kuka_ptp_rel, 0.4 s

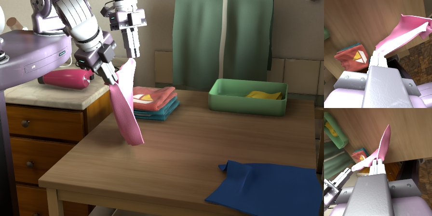R joints 11 -9 57 95 48 46 -28, 393 -135 1039, 14 52 -84, -31 -79 -53, 3. L joints -20 -12 49 98 6 32 -21, 389 53 1058, 18 -13 -97, -59 -81 0, 5. Torso joints 762. Base. Camera 850 -1221 1383, -26 90 -34, 96 28 -1

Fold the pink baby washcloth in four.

R: PTP_REL {A1 0.58, A2 0.71, A3 -0.09, A4 0.10, A5 -0.35, A6 0.41, A7 1.09}
R: GRIP(0.2)
L: PTP_REL {A1 -0.47, A2 0.40, A3 0.16, A4 0.07, A5 -0.05, A6 0.04, A7 0.67}
L: GRIP(3.8)
